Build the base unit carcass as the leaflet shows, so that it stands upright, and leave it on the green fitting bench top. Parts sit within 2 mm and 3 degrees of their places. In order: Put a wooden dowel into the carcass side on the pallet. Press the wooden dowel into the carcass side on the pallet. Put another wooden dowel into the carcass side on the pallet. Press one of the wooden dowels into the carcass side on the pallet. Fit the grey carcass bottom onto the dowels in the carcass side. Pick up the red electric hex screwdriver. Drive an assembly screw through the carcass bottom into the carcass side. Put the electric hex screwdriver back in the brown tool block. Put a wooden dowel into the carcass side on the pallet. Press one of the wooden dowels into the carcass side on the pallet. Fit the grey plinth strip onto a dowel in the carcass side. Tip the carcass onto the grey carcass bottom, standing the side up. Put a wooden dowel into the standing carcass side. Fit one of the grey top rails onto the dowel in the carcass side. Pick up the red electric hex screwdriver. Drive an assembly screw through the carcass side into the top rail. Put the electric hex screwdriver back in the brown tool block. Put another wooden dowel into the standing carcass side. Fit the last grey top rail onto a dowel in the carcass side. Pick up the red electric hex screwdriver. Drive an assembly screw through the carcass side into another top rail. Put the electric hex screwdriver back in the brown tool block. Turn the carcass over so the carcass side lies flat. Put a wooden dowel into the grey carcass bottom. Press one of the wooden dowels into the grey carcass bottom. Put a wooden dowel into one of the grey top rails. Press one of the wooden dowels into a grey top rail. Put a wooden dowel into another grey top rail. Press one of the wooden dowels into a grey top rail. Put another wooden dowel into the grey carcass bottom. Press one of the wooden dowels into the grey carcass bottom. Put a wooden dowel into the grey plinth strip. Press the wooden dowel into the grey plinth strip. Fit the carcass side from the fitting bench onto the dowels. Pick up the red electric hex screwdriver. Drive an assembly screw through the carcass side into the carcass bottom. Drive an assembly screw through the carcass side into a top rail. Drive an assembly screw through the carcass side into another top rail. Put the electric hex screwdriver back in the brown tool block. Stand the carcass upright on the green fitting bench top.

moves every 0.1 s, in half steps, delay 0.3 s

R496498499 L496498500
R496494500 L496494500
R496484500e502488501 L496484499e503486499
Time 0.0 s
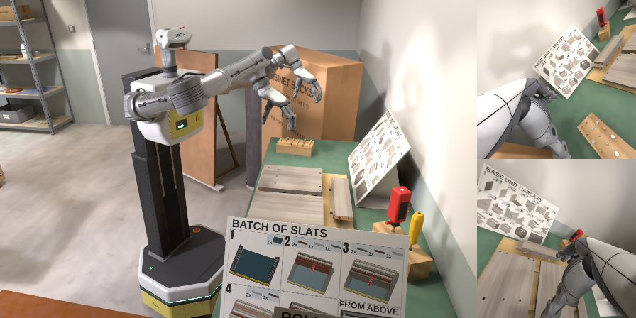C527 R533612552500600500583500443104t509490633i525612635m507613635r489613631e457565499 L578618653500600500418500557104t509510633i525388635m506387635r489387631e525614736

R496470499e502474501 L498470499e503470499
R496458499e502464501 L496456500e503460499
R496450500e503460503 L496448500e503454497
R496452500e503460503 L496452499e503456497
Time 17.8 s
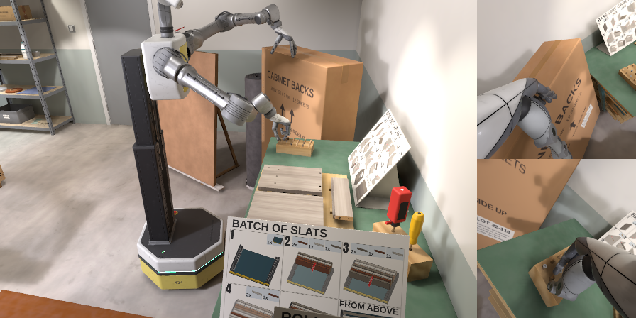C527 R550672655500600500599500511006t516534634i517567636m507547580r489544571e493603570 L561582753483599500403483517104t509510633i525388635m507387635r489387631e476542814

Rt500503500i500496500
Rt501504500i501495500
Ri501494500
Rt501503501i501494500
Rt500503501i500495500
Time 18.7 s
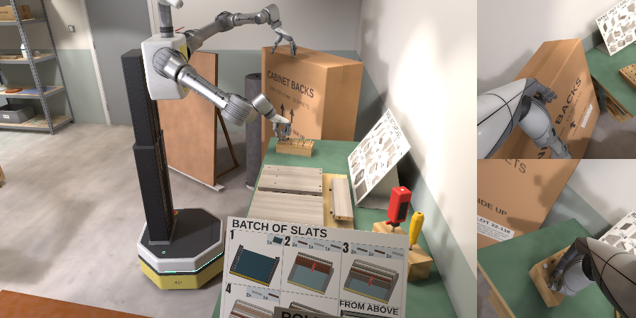C527 R550672655500600500599500511000t516539635i517560637m507547580r489544571e493603570 L561582753483599500403483517104t509510633i525388635m507387635r489387631e476542814

Rt501508497i501491497m500500496r500500497
Rt501508498m500500497r500500497
Rt501508498m500500497r500500497
Rt501508498m500500497r500500497
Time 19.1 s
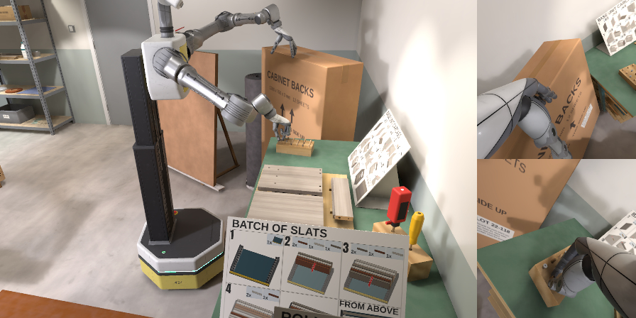C527 R550672655500600500599500511000t517539634i518559636m507547577r489544568e493603570 L561582753483598500403483517104t509510633i525388635m507387635r489387631e476542814

hold
Rt501508498m500500497r500501497
hold
Rt501508498m500501497
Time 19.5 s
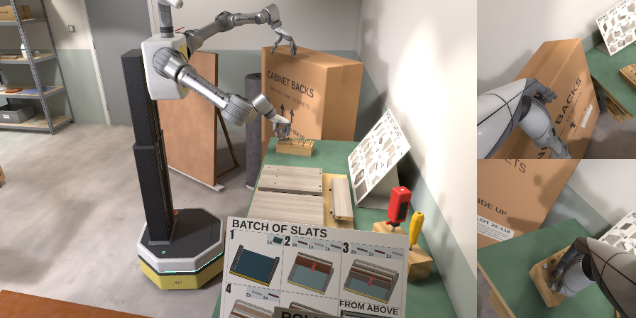C527 R550672655500600500599500511000t517539634i518559636m507547573r489544565e493603570 L561582753483599500403483517104t509510633i525388635m506387635r489387631e476542814

Rt501508498r500501499
hold
hold
hold
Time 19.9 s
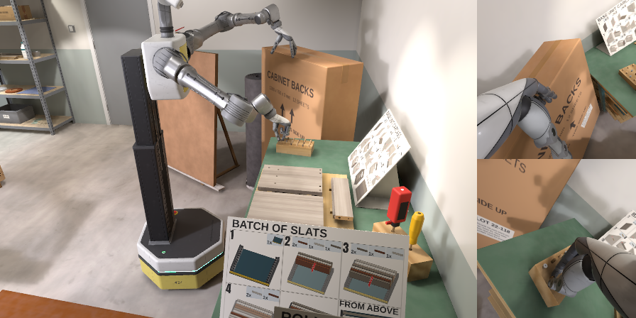C527 R550672655500600500599500511000t517539634i517559636m507548570r489545562e493603570 L561582753483599500403483517104t509510633i525388635m507387635r489387631e476542814

hold
hold
hold
hold
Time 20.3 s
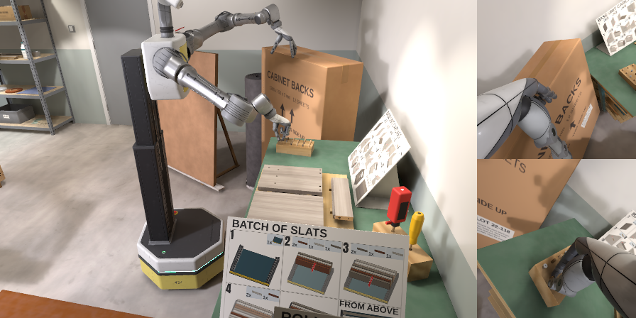C527 R550672655500600500599500511000t517539634i517559636m507548570r489546562e493603570 L561582753483599500403483517104t509510633i525388635m507387635r489387631e476542814

hold
hold
hold
hold
